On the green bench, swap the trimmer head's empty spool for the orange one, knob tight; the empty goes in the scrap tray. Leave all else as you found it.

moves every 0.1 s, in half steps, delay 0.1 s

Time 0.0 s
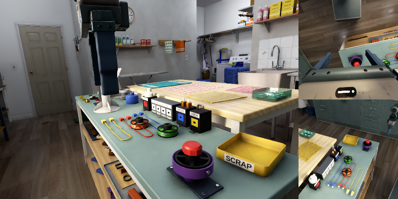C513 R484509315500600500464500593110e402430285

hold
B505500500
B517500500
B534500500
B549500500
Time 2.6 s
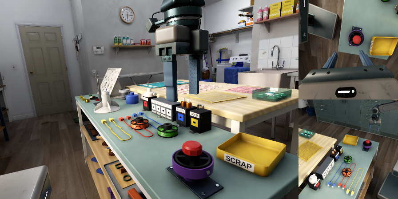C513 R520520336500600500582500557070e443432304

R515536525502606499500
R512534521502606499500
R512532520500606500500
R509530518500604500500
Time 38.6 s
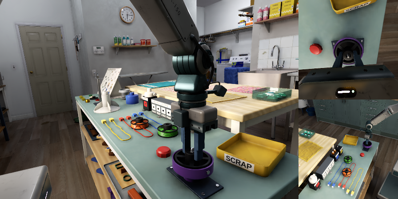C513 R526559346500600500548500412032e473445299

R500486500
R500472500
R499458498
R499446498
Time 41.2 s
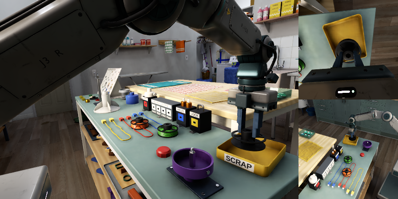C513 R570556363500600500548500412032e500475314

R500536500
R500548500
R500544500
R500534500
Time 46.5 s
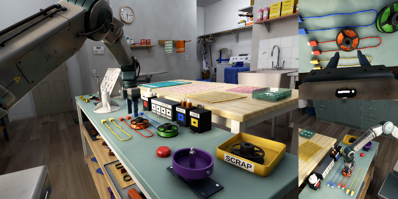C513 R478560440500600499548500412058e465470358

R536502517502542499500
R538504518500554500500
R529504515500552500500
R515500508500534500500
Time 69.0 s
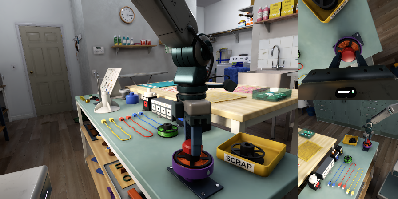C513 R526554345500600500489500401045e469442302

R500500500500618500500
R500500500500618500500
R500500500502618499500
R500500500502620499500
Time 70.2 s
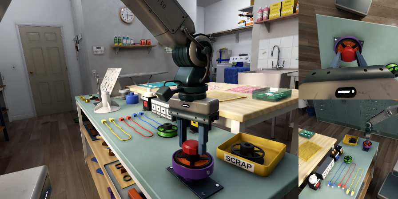C513 R525555346500600500450500587045e461441317

R502500499500618500500
R502500499500618500500
R500500500500618500500
R500500500500620500500
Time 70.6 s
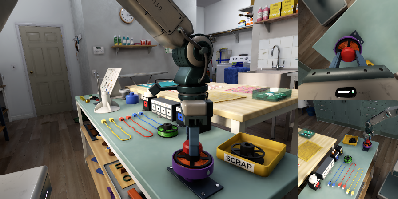C513 R525555346500600500531500595045e458442322

R500500500500620500500
R500500500501620502500
R500500500501618502500
R500500500501618502500
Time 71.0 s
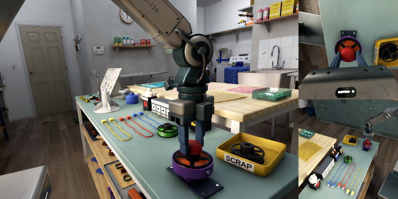C513 R525554346500600500592500540045e456443328

R500502500501618502500e487510537
R500502500501620502500
R500502500501620502500
R500502500501620502500
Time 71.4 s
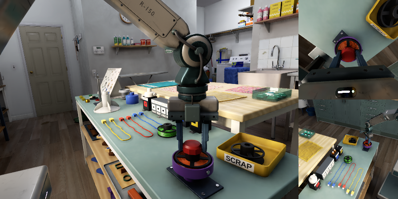C513 R525554346501600500591499459045e453445335

R500502500501618502500
R500502500501618502500
R500502500501612502500
R500502500501572502500
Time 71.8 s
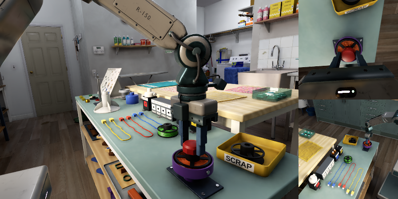C513 R525554346501600499532499405045e450448343

R500502500502530501500
hold
hold
R500502500502498501516
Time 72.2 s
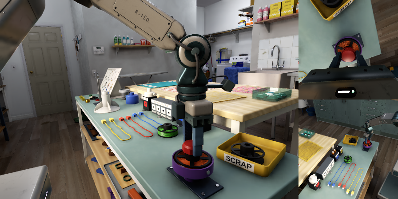C513 R525554346501600499519499402045e450449344

hold
hold
hold
R500500500501492502500
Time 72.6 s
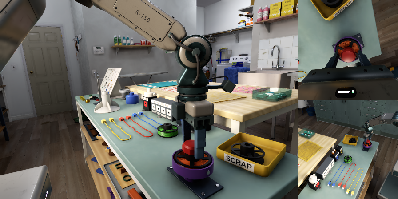C513 R525555346500600500520500402061e450449344

R500500500500454500500
R500498500500410500500
R499498498502386499500
R500498500502380499500
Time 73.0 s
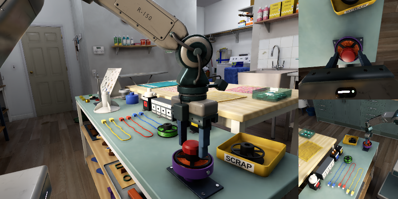C513 R525555346500600500565500424061e452447339

R500500500501380498500
R498498501499382498500
R499500498499382498500
R500498500500382500500
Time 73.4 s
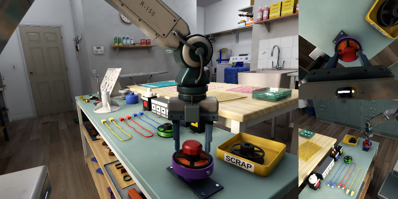C513 R525555346500600500600500498061e455444331

R500500500500380500500
R500498500500380500500
R500500500500382500500
R500500500500382500500
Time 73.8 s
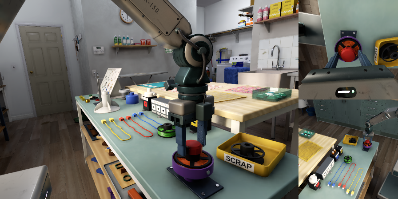C513 R525555346500600500568500573061e457442325

R500500500502382499500
R500498500502382499500
R499498498500382500500
R500500500499380498500
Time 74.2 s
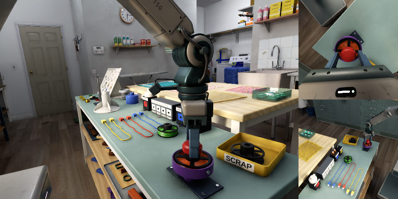C513 R525554346500600500492500600061e460441319

R500500500499380498500
R500500500500382500500
R500500500500382500500
R500500500500382500500
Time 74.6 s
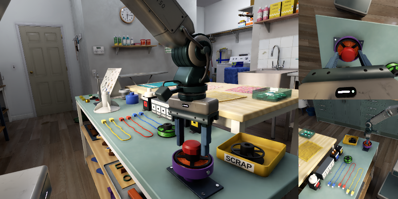C513 R525555346500600500420500561061e462441314

R499500498499380498500
R500500500499380498500
R500500500500382500500
R500500500498382501500
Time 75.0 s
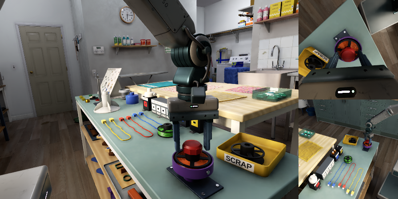C513 R525555346500600500402500481061e464441309

R500500500500382500500
R500500500500380500500
R499500498500380500500e509502481
R499500498500382500500
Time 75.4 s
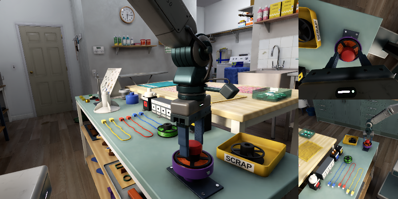C513 R525555345500600500449500414061e467442305

R498500501500382500500
R500500500500390500500
R500500500500428500500
R500500500500470500500
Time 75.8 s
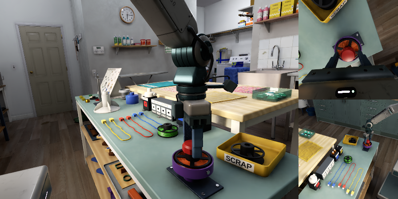C513 R525555345500600500517500401061e469443301

hold
hold
R500500500500500500460
R500500500500500500460
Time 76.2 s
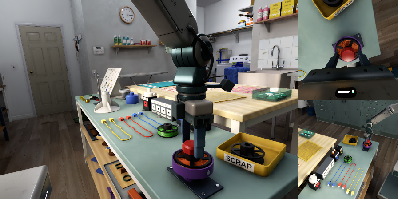C513 R525555345500600500520500402046e470443300

R500500500500500500460
R500500500500502500490
R500500500500508500490
R500500500500546500490
R500500500500590500500
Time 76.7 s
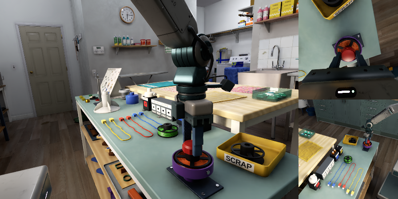C513 R525555345500600500515500401046e469442301

R500500500500614500500
R499500498500618500500
R499500498500620500500
R499500498500620500500
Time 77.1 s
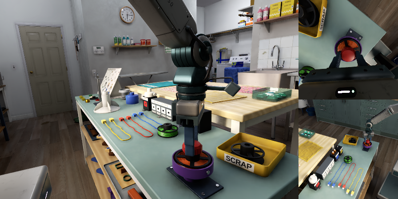C513 R525555346500600500441500419046e466442306

R499500498500620500500
R499500498500618500500
R499498498500618500500
R499498498500620500500
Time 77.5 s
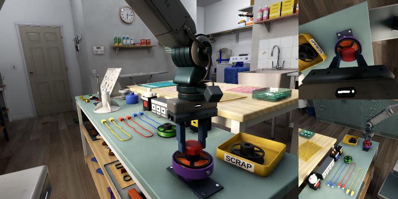C513 R525555346500600500401500490046e464441311

R499498498500620500500
R499498498500618500500
R499498498500618500500
R498498499500620500500
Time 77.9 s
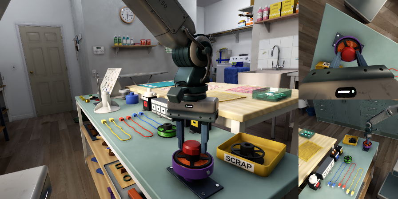C513 R526555346500600500426500567046e462441316

R498498499500620500500
R498500499500620500500
R498500499500618500500e485502529
R498500499501618502500
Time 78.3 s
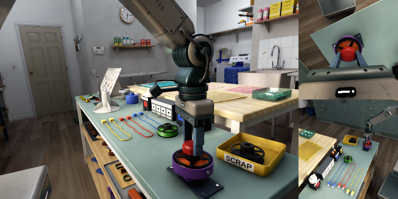C513 R526555346500600500501500600046e459442321

R498500501501618502500
R498500501501620502500
R498500501501620502500
R498500501501620502500
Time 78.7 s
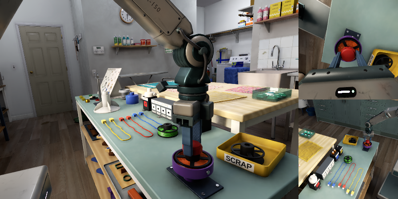C513 R526555345500600500575500567046e457442327

R498500501501618502500
R498500501501618502500
R501500502501618502500e486512537
R501500502501620502500
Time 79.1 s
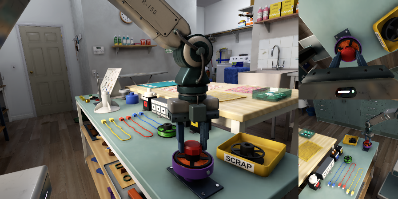C513 R525555345500600500599500489046e454444333

R501500502501620502500
R501500502501620502500
R502500501501618502500
R502500501501612502500
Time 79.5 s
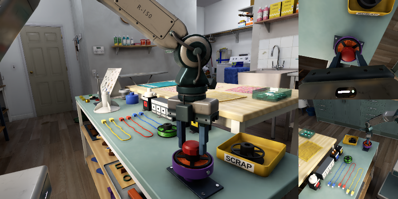C513 R525554346501600499558499419046e451447341

R502500501501572502500
R502500501502530501500
hold
hold
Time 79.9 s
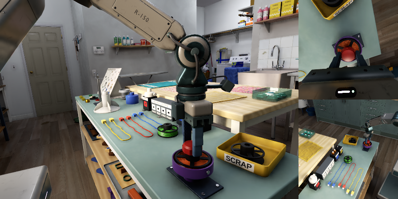C513 R525554346501600499519499402046e449449344

R502500499502498501516
hold
hold
hold
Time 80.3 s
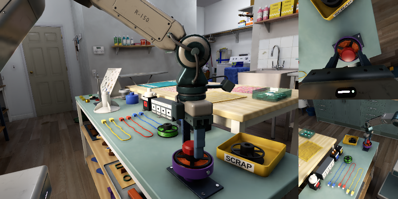C513 R525554346501600500519500402062e450449344

R500500500500492500500
R500500500500452500500
R500500500500410500500
R500500500502386499500
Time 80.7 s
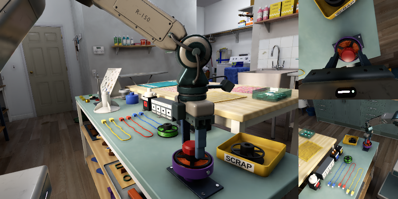C513 R525555346500600500540500408062e451447341

R500500500502382499500
R500500500500382500500
R500498500499380498500
R500500500499380498500
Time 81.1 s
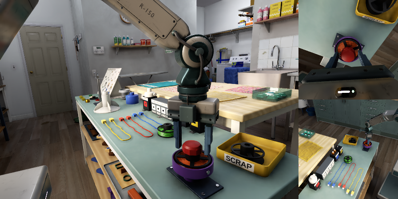C513 R526555346500600500594500467062e454444333

R500498500502382499500
R500500500500382500500
R500500500500382500500
R500500500500380500500
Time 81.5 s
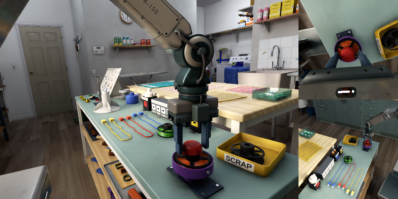C513 R526555346500600500588500548062e457443327

R500498500500380500500
R500498500500382500500
R498500501500382500500
R500500500502382499500
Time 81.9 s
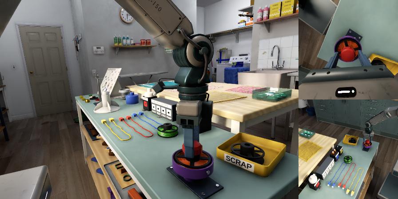C513 R525555346500600500523501597062e459442321

R499500498502382499500
R499500498499382498500
R500500500499380498500
R501500502500380500500
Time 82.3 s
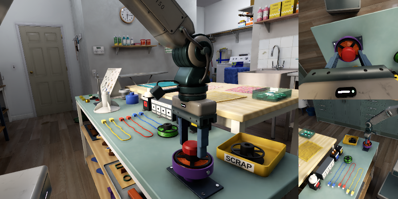C513 R525555346500600500443500582062e462441316

R502500499500382500500
R502500499500382500500
R500500500499380498500
R500500500499380498500
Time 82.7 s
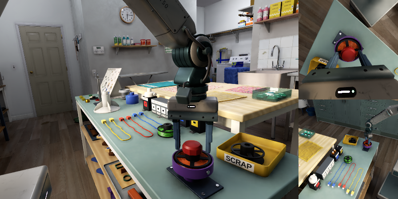C513 R526555346500600500401500513062e464441311

R499500498500382500500
R500500500498382501500
R500500500500382500500
R498500501500380500500
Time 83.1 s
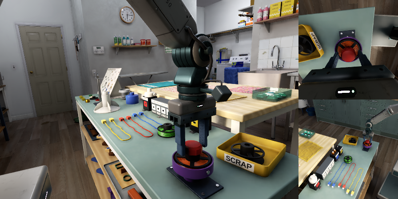C513 R526555346500600500424500435062e467442306

R499500498500382500500e511504480
R500500500500382500500
R500500500500388500500
R500500500500428500500
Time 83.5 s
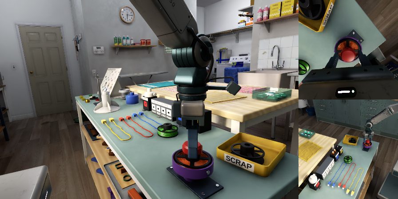C513 R526555346500600500498500400062e470443301

R500502500500470500500
hold
hold
R499498498500502500494
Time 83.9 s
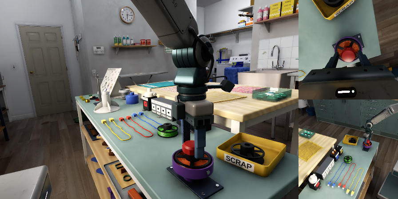C513 R526555346500600500520500402062e470443300

hold
R500500500500500500494
hold
R500500500500500500494
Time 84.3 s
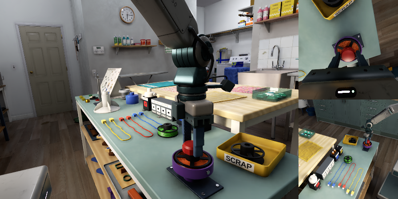C513 R526555345500600500520500402050e470443300

hold
R500498500500502500494
hold
R500498500500508500500
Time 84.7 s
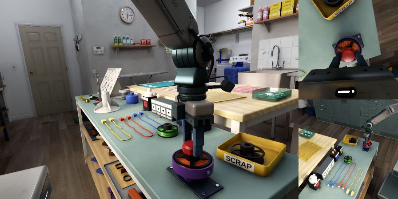C513 R526555345500600500519500402046e470443300

R500498500500546500500
R500498500500588500500
R500498500500614500500
R500498500500618500500
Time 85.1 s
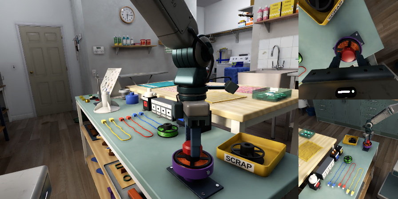C513 R526555345500600500479500402046e468442304

R500498500500618500500
R500498500500618500500
R500498500500620500500
R500498500500620500500
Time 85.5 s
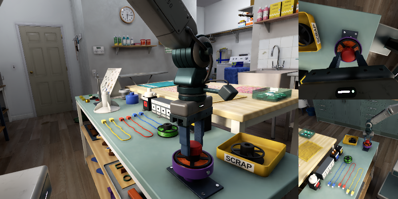C513 R525555345500600500413500450046e466442309

R502498499500620500500
R502498499500618500500
R502498499500618500500
R502496499500620500500
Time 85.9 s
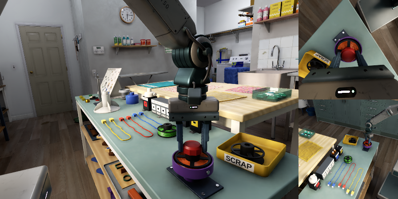C513 R525555345500600500405500531046e463441313

R502496499500620500500
R502496499500620500500
R502496499500618500500
R502496499500618500500e485502529
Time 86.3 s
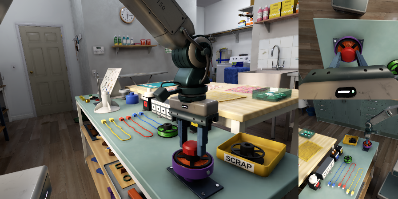C513 R525555346500600500460500592046e461441318

R502496499500620500500
R502496499500620500500
R502496499500618500500
R501496498500618500500
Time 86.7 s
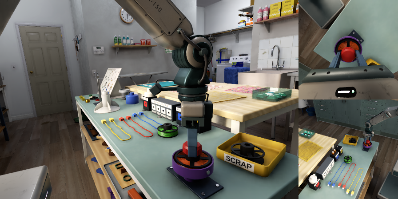C513 R525555346500600500541500591046e458442324

R501496498500620500500
R501496498501620502500
R501496498501620502500
R501496498500618500500
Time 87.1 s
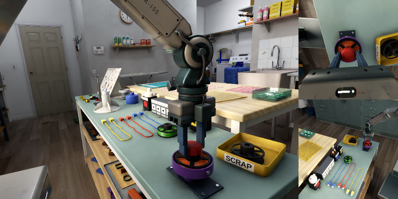C513 R525555346499600500595500531046e456443329

R501498498498618501500e484512538
R501498498499620502500
R501498498499620502500
R501498498499620502500
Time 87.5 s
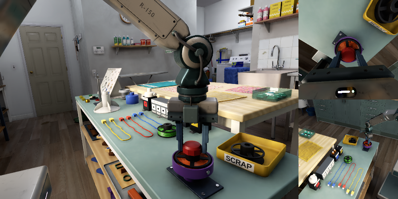C513 R525555346501600501586500450046e453446337

R501498496499618502500
R501498496501612502500
R501498498501574502500
hold
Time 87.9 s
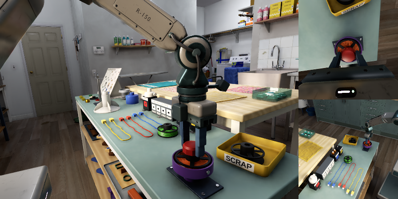C513 R525555346501600500527500404046e450449343

hold
hold
R501498498500508500516
hold
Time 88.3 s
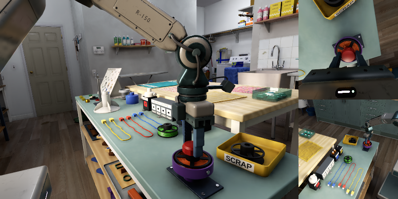C513 R526555346500600500523500403049e450449343

hold
hold
R498500499501482502500
R498500499500448500500
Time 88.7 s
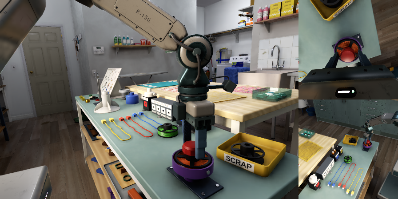C513 R526555345500600500520500402062e450449343

R500500500500422500500
R500500500500412500500
R500500500500430500500
R500500500502462499500
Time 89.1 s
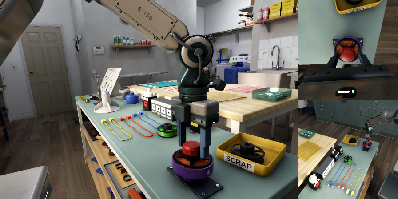C513 R526555345500600500567500426062e452446338

hold
R500500500500500500500
hold
hold
